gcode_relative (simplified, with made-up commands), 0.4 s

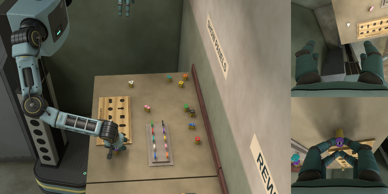R 450 -354 38, 1 42 -91, -100 1 0, 8, tips 19 -12 130, 19 13 130, -19 6 127, -19 -6 127. L 400 179 444, 0 0 -100, 0 -100 0, 112, tips 19 66 131, 19 -66 131, -19 -66 131, -19 66 131. Base. Camera 745 -1295 1255, -12 72 -68, 99 17 -1

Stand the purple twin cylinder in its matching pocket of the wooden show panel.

T1 G91 G1 X-3.8 Y10.4 Z13.1 A0.0 B0.0 C0.5 S0.0
T1 M100 (thumb) 0.0 2.0 -1.4
T1 M100 (index) 0.0 -2.4 -2.1
T1 M100 (middle) 0.0 -2.4 -1.8
T1 M100 (ring) 0.0 2.4 -1.8
